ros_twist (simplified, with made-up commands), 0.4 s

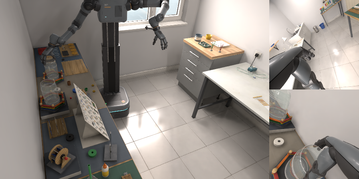R 306 -641 214, 0 0 -100, 58 -82 0, 96, tips 17 -12 122, 29 102 124, 6 101 125, -17 94 121. L 544 340 420, 0 1 -100, -87 -50 0, 96, tips 17 13 122, 29 -106 123, 6 -107 125, -18 -107 121. Base. Camera 2043 -312 1143, -76 23 -61, 25 97 6

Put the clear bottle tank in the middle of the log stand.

right_twist: {linear: {x: 0.000, y: 0.000, z: -0.016}, angular: {x: 0.00, y: 0.00, z: 0.00}}
right_gripper: {position: 0.082}
right_thumb: {thumb_x: 0.000, thumb_y: 0.000, thumb_z: 0.000}
right_index: {index_x: 0.000, index_y: 0.000, index_z: 0.000}
right_middle: {middle_x: 0.000, middle_y: 0.000, middle_z: 0.000}
right_ring: {ring_x: 0.000, ring_y: 0.000, ring_z: 0.000}
left_twist: {linear: {x: 0.000, y: 0.000, z: 0.000}, angular: {x: 0.00, y: 0.00, z: 0.00}}
left_gripper: {position: 0.096}
left_thumb: {thumb_x: 0.000, thumb_y: 0.000, thumb_z: 0.000}
left_index: {index_x: 0.000, index_y: 0.000, index_z: 0.000}
left_middle: {middle_x: 0.000, middle_y: 0.000, middle_z: 0.000}
left_ring: {ring_x: 0.000, ring_y: 0.000, ring_z: 0.000}
cmd_vel: {linear: {x: 0.000, y: 0.000}, angular: {z: 0.000}}
